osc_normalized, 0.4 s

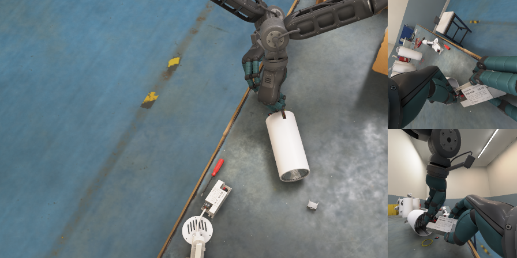R 417 223 51, 72 47 -52, 69 -39 61, 34, tips 15 22 124, 24 71 125, 7 71 125, -10 43 56. L 463 291 60, -15 42 -90, -97 13 22, 0, tips 13 -42 126, 17 -51 125, 7 -44 65, -10 -42 57. Base. Camera 1242 498 1352, -42 -27 -87, -42 90 -8

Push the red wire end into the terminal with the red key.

[0.000, 0.000, 0.000, 0.000, 0.000, 0.000, 0.60, 0.008, -0.006, 0.000, 0.000, 0.000, 0.000, 0.000, 0.000, 0.000, 0.000, 0.000, 0.000, -0.012, -0.026, -0.005, 0.000, 0.000, 0.000, 1.00, 0.000, 0.000, 0.000, 0.000, 0.000, 0.000, 0.000, 0.000, 0.000, 0.000, 0.000, 0.000, 0.000, 0.000, 0.000]
